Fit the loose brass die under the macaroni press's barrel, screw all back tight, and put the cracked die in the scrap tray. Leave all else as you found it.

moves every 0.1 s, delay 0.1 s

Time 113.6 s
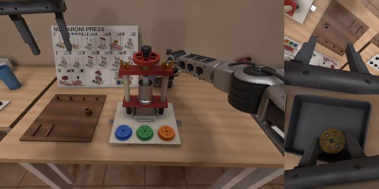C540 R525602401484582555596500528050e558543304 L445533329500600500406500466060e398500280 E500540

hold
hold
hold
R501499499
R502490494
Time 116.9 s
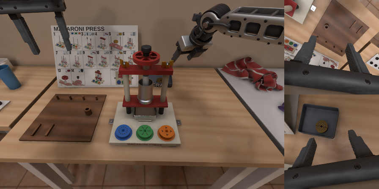C540 R542565385484582555596500528065e590517294 L445532329500600500406500466060e398500280 E500540

done
